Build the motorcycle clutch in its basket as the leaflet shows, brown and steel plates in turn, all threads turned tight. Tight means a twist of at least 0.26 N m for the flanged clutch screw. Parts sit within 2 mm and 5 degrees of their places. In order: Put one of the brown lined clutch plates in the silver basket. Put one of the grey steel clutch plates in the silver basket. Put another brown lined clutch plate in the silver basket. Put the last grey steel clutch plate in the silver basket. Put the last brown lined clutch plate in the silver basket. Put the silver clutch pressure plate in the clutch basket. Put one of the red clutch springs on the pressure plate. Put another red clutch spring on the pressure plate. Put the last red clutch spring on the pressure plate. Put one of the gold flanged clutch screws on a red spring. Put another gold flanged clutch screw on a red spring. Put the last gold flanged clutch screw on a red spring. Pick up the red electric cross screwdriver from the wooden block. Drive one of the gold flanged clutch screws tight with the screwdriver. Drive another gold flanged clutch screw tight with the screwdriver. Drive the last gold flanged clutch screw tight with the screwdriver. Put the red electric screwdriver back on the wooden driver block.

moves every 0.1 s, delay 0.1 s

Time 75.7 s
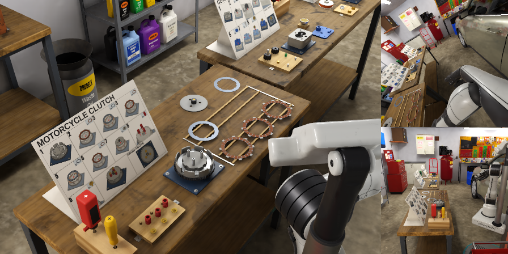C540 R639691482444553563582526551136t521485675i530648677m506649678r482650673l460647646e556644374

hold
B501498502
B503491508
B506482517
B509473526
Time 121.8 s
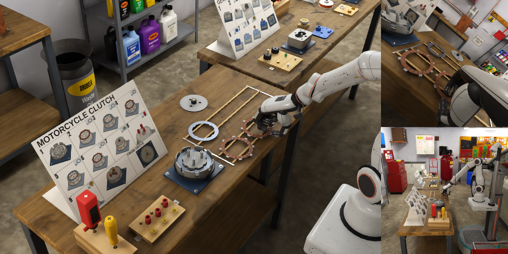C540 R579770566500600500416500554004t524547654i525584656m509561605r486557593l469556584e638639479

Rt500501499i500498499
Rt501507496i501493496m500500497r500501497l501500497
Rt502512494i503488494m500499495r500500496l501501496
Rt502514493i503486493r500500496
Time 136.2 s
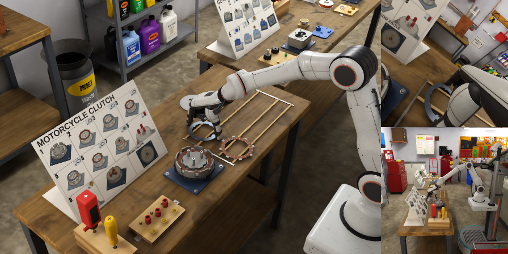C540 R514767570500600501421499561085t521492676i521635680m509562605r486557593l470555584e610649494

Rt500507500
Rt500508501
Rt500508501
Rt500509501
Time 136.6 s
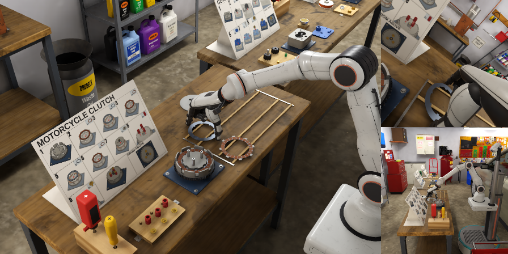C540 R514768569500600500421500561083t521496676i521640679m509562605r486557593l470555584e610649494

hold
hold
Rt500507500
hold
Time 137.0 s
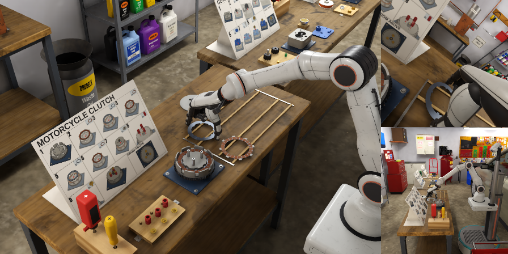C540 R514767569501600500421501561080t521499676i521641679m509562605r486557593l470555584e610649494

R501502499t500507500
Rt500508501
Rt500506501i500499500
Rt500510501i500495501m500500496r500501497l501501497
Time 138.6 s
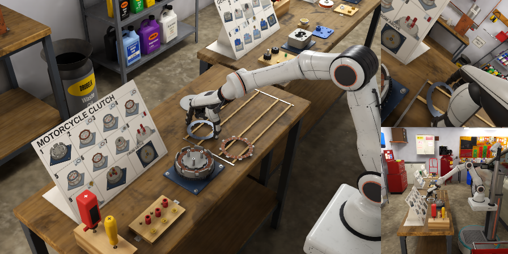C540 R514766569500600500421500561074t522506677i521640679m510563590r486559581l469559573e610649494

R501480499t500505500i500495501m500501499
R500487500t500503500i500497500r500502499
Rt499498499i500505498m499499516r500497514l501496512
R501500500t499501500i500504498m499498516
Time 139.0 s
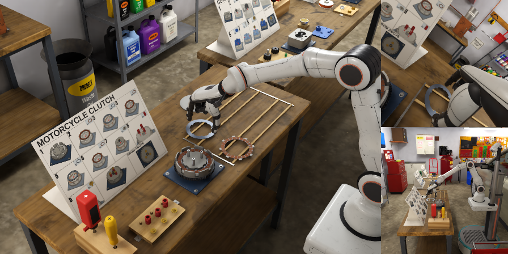C540 R514760569500600500421500561063t522514677i521633680m510564590r486561580l469559572e613647491

Rt500502499i500502498l501497510
Rt500503500i500497499
Rt500503500i500496500
Rt500504500i500494500
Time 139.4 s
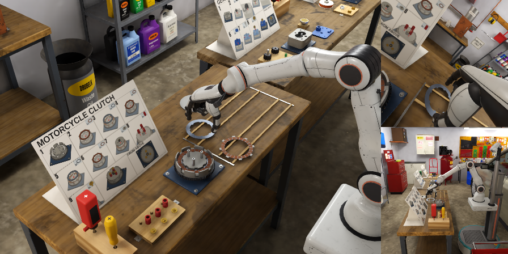C540 R514760569500600500421500561062t522515676i521635678m509562605r486557594l470555584e613647492

Rt500488500
Rt500482500i500502500
Rt500477500i500510500
Rt500482500i500510501
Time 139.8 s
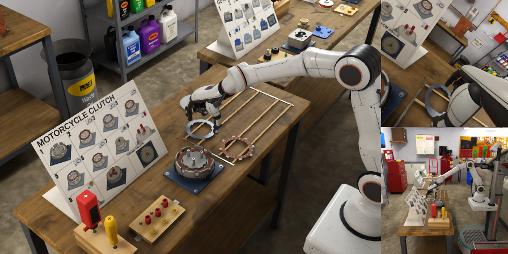C540 R514760569500600500421500561073t521503677i521633678m509562605r486557594l470555584e613647492

Rt500485498i500512498
Ri500509498
Ri500506498
hold
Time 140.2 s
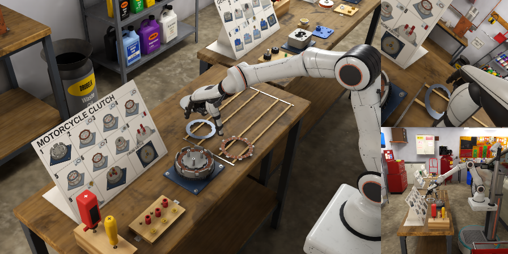C540 R514760569500600500421500561097t521486675i521646677m509562605r486557594l470555584e613647492

hold
hold
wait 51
R498503503500502500500t500507502i500492502
R496507506500504500500i500493502
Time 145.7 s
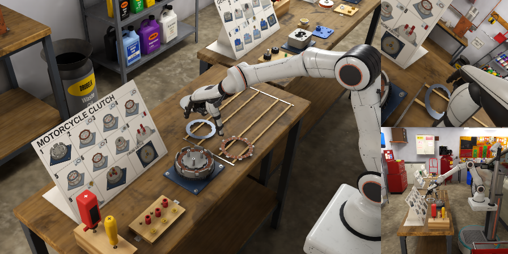C540 R514760569500600500421500561099t521485675i521648676m509562605r486557594l470555584e613647492

R496511506500505500500
R497512505500504501500
R499512502
R500510501
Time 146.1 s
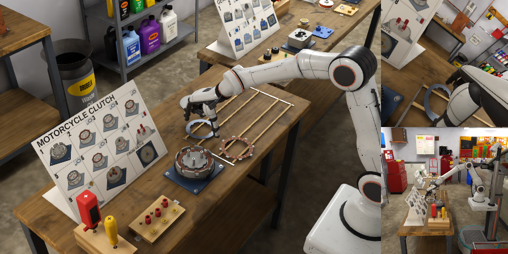C540 R512765572500600500425500566089t521491677i521641678m509562605r486557594l470555584e609649494

R501505500
hold
hold
hold
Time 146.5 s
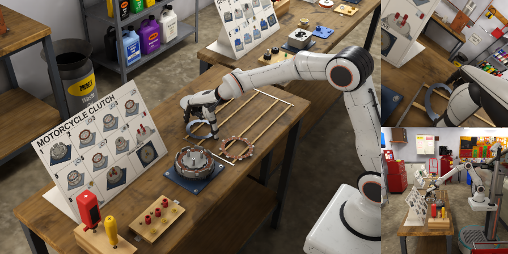C540 R512768572500600500425500566089t521491677i521641678m509562605r486557594l470555584e608650495

Rt500502500i500497500
Rt500504500i500495500
Rt500504500i500495500
Rt500505500i500495500
Rt500505500i500494500
Rt500505500i500494500
Rt500506500i500494500
Rt500503501i500497501
Rt500507501i500493501m500500497r500500497l500501498
Rt500509501i500491501m500500495r500500496l501501496
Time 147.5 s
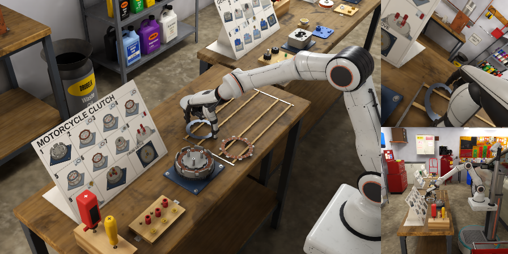C540 R512767572500600500425500566079t521497676i521633678m509562605r486557594l470555584e608650495

Rt500509501r500500496
Rt500509501m500500495r500500496l501501496
Rm500500496r500500496l501501497
Rm500500496r500501496l501501497
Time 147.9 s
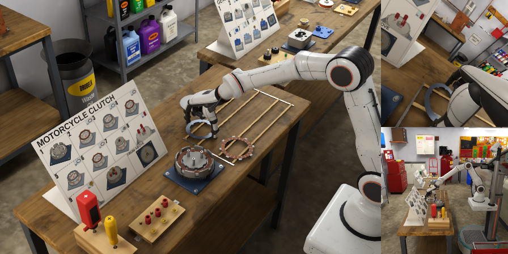C540 R512767572500600500425500566078t521497676i521632678m509562600r486557589l470556580e608650495

Rm501500496r500501496l500501497
Rm501500496r500501496l500501497
Rm500500496r500501496l500501497
Rm500500496r499501496l500501497
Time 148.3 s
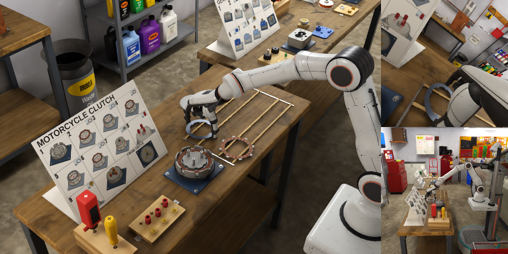C540 R512767572500600500425500566079t521497676i521632678m509562594r486558584l470558576e608650495

hold
Rm500501497r499502498l500501498
hold
hold
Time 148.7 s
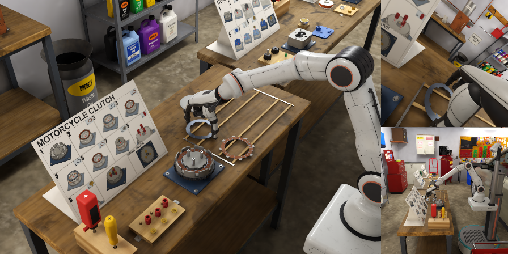C540 R512767572500600500425500566079t521497676i521632678m509563590r486559580l469559572e608650495

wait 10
R501499499
R501497499
R501493500
R501488500
R501482500
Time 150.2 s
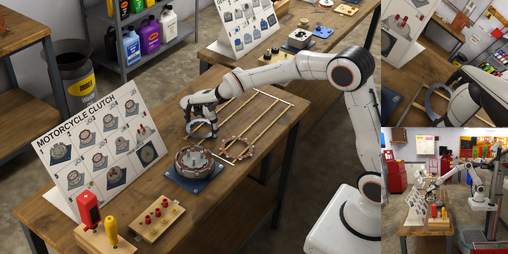C540 R512766572500600500425500566079t521497676i521632678m509563589r485560580l469560572e609650494

R501480500
R501486500
R501495500
hold
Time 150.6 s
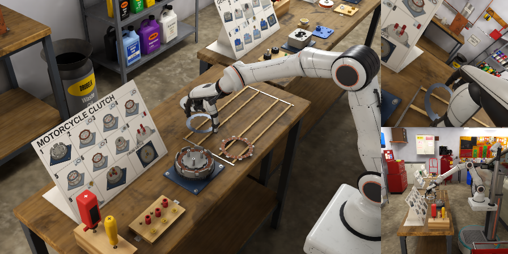C540 R512760572500600500425500566079t521497676i521632678m509563589r485560580l469560572e611648493

hold
R501488499
R500478496
R499471485
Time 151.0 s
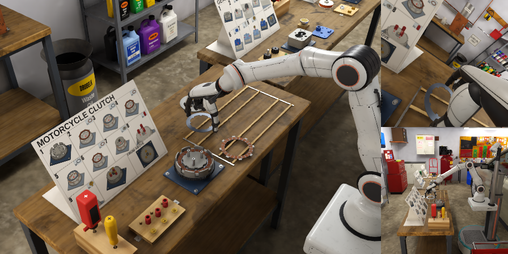C540 R512757572499600500425500566079t521497676i521632678m509563589r485560580l469560572e611648492

R498473472500499499500
R496478460500498499500
R494485453500498500500
R494490450499498500500
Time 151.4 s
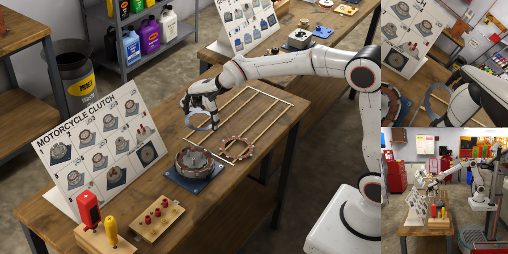C540 R511747559500600500424499565079t521497676i521632678m509563589r485560580l469560572e617644485

R495490449499497500500
R495490450499497500500
R495490450499497499500
R494490450
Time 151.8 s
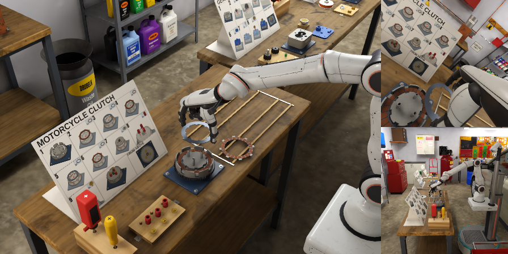C540 R508743537499600501422499562079t521497676i521632678m509563589r485560580l469560572e623640476

R495492453499498500500
R497504463499498500500
R498517477
R499523489498499500500
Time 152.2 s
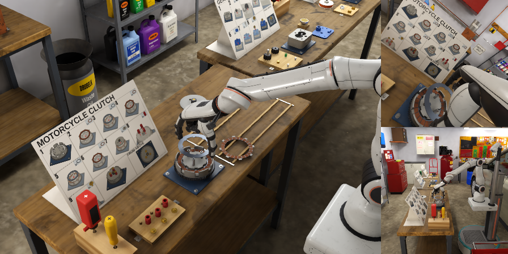C540 R506742519500600501420499560079t521497676i521632678m509563589r485560580l469560572e627639471

R500520496
R501511500
hold
R501498501500500500500
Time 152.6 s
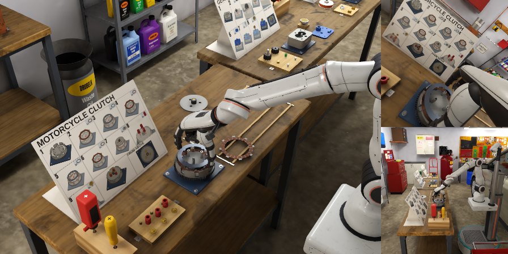C540 R505750517500600500420500560079t521497676i521632678m509563589r485560580l469560572e624640471

hold
R501499500
hold
hold
hold
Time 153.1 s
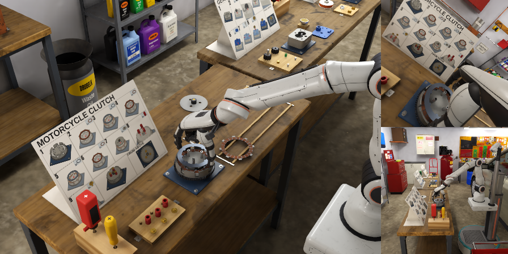C540 R505750517500600500420500560079t521497676i521632678m509563589r485560580l469560572e624640471

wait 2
R502499501
hold
R502498501
hold
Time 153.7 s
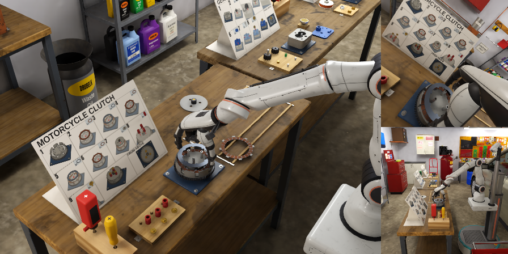C540 R505750517500600500420500560079t521497676i521632678m509563589r485560580l469560572e624640471

hold
R501503500
R500506499500499501500
R500507499
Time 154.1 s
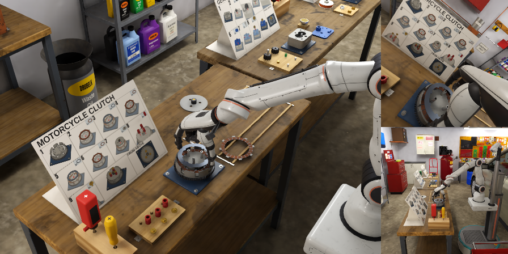C540 R505751517500600500420500560079t521497676i521632678m509563589r485560580l469560572e624640471

R501505500
R502503500
Rt498509501i501492501m500501500r500501499
hold
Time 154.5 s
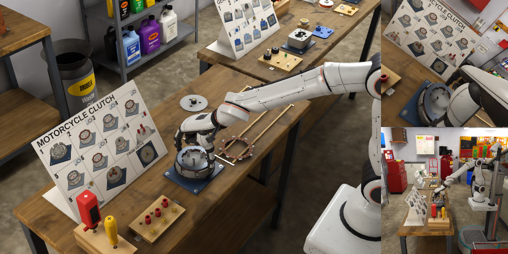C540 R505752517499600499420500559079t522497676i521632678m509563589r486560580l469560572e623640472

hold
R501501501t498505501i500496501
R501502501t501500500i499500500m500499500r500499500
Rt500499500i500501500
Rt499498500i500502500
Rt499498500i500502500
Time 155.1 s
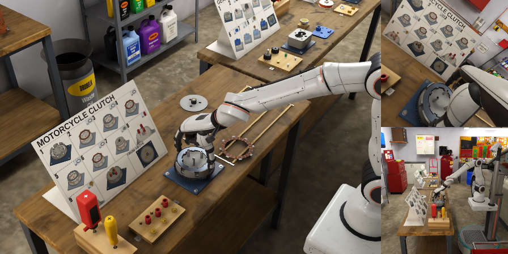C540 R505753517499600499420500559081t523496676i521633678m509563589r486560580l469560572e623640472

Rt499497500i500503500r500501500
Rt498492500i500509500m500499506r500498503l501498505
Rt498492499i501508500m500499508r500498509l500498504
Rt498494499i501505500m500499508r500498506l501497508
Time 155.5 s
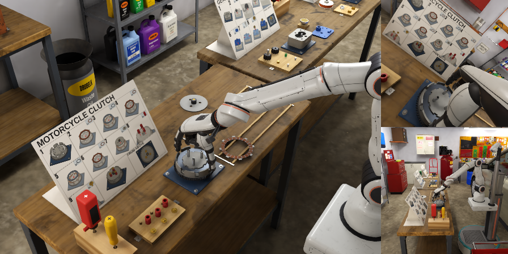C540 R505753517499600500419500559092t522488676i520641678m509562592r486559582l469558574e623640472

Rt500501500m500500509r500499504l500499505
Rt500503501m500500508r500500503l500500504
Rt500504501l500500502
Rm500500503r500500503l501500502
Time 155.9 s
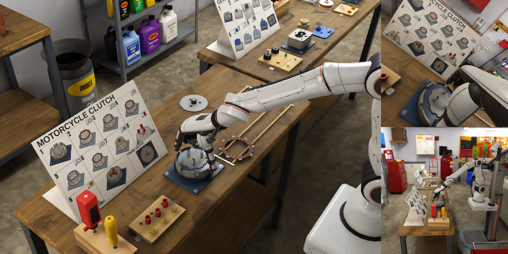C540 R505753517499600500419499559093t521488676i521642678m509561603r486557588l469557581e623640472

Rr500500503l501500502
R501498500r500500503l501500502
R501487500r500500503
R501474500l500499501
R502468500l500499501
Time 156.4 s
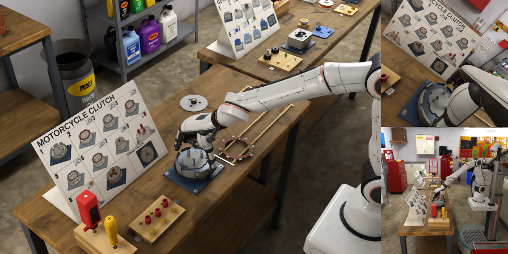C540 R505751517499600500419499559091t521489677i521642678m509561605r486557592l470556583e624640472

R502471500
R501481500
hold
hold
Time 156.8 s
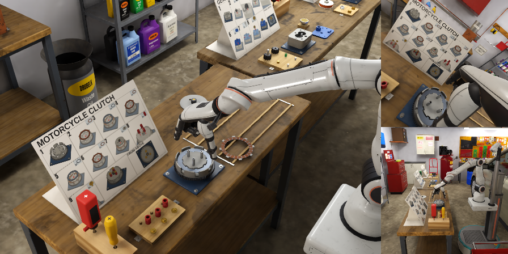C540 R505740517499600500419499559091t521489677i521642678m509561605r486557593l470555584e628639470

hold
R506493502t500502500i499500500
R513488505t500508500i500494500
R524494509500499500500t500512500i500489500
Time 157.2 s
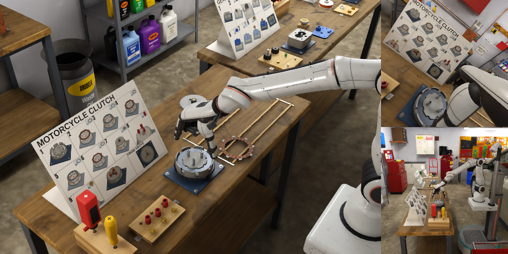C540 R505740517499600500419499559091t521489677i521642678m509561605r486557593l470555584e629639470

R534506513t500511500i500490500
R541513516500499500500t500511500i500491499
R543514516500499500500t500512500i500490500
R543515516500499499500t500511500i500490500
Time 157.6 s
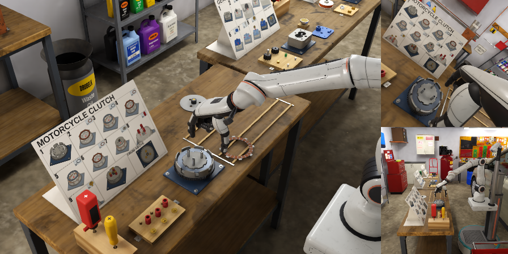C540 R519740523499600500418499558071t522504677i521630678m509561605r486557593l470555584e638638467

R543516516500499499500t500510500i500488500
R543516517500499499500t500509499i500489498
R543516517500499499500t500509494i500489491
R543517517500498498500t500510487i501488481
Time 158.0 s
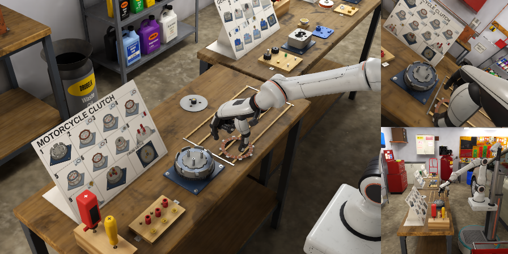C540 R537747530498600500417499556050t522517677i521615678m509561605r486557593l470555584e646638463

R541519516t500508485i502489481
R531524512t500503491i502490488
R520529508501499499500t502505490i502491496
R511528504t502510493i500496499
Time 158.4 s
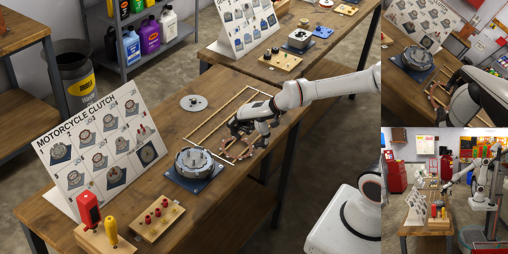C540 R554755536499600499416500555031t522528662i523599657m509561605r486557593l470555584e648638460

R505521502t500502498
R501510500t500503499i501497499m500500499r500500499l501500499
R500503500t500497499i500498501m500500501r500500501l501500500
Rt501505498i500498501
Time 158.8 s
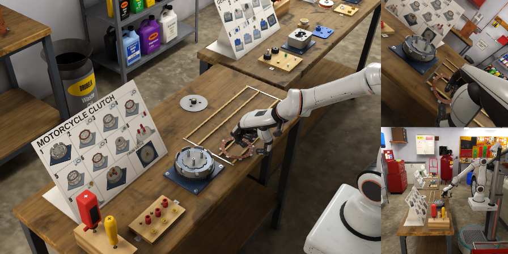C540 R557765537500600500416500554023t523533657i524594656m509561605r486557593l470555584e644637464

Rt500502498i500498500m500500501r500500501
Rt501508497i502492496m500500497r500501497l500500498
Rt501505500i500500499m500501500r499500500l500500501
Rt500504499i500498499m500501499r500500499l500500499
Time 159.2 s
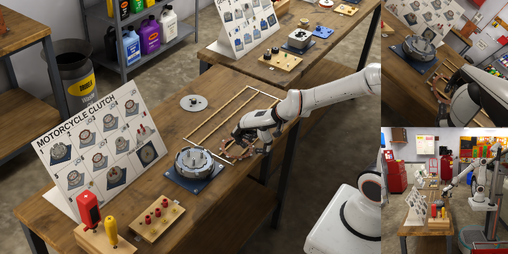C540 R556765537500600500416500554017t524537654i525590656m509561605r486557593l470555584e644637464

Rt500501501i499504502m500500502r500500501l500500501
hold
Rr500500501
hold
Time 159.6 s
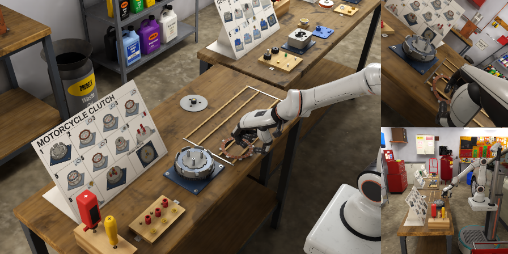C540 R556765537500600500416500554014t524541654i525591656m509562605r486557593l470555584e644637464

R500500499
hold
R500500500
hold
hold
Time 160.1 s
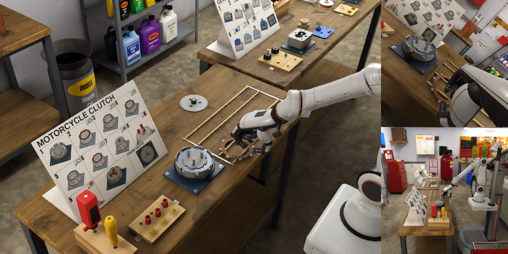C540 R556765537500600500416500554014t524541654i525592656m509561606r486557594l470555584e644637464

R501506500
R500512499500501500500
R500514499
R500511500
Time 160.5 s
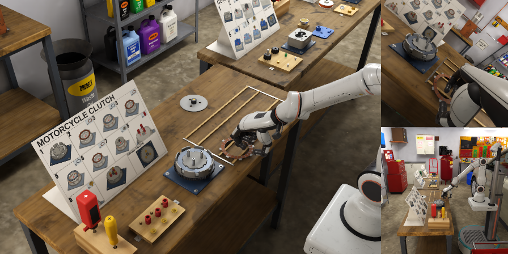C540 R556767537500600500416500555014t524541654i525592656m509561606r486557594l470555584e643637465

R501506500
hold
Ri499502501
hold
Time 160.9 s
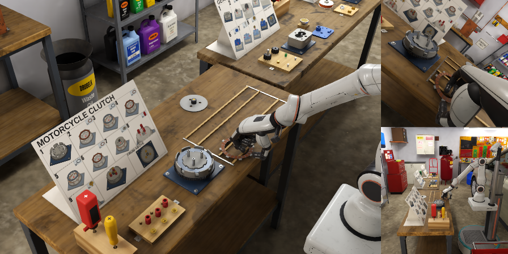C540 R556770537500600500416500555014t524541654i525591655m509561606r486557594l470555584e641637467

Ri499502502
hold
Rt500503500i500499502
Rt500505500i500496501
hold
Rt500503500i500496500
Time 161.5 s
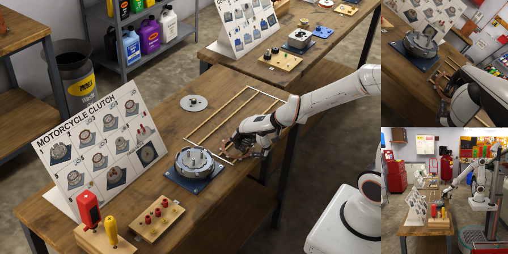C540 R556770537500600500416499555011t524543654i525591656m509561606r486557594l470555584e641637467

Ri500496501
Rt500502500i500496501
Rt500502500i500496501
Rt500503500i500496500
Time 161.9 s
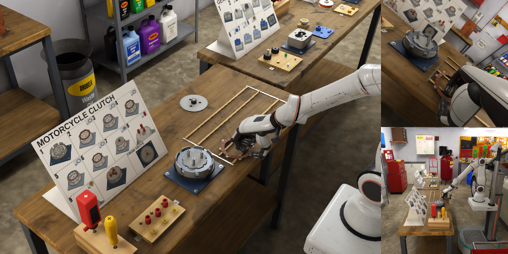C540 R556770537500600500416500555005t524547654i525586656m509561606r486557594l470555584e641637467

Rt500504500i500496500
Rt500499500i500500501
Rt501504497i501495498m500500498r500500498l500500499
Rt502510495i502490495m500499495r500500496l501500496
